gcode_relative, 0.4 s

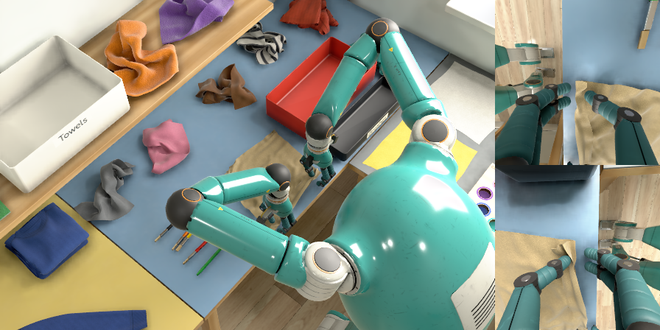R 355 -133 22, -2 0 -100, -100 1 2, 20, tips 0 -19 146, 12 18 147, -12 18 146. L 346 64 21, 0 0 -100, 100 0 0, 20, tips 0 19 146, 12 -18 147, -12 -17 147. Base. Camera -223 768 1614, 39 -41 -82, -76 -65 -4

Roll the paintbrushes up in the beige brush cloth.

T1 G91 G1 X-19.3 Y-0.6 Z1.0 A0.0 B0.0 C0.0 S23.0
T1 M100 (thumb) 0.0 -1.1 -0.1
T2 G91 G1 X-16.1 Y-0.3 Z1.0 A0.0 B0.0 C0.0 S23.4
T2 M100 (index) 0.0 -1.8 0.0
T2 M100 (middle) 0.0 -1.2 0.0
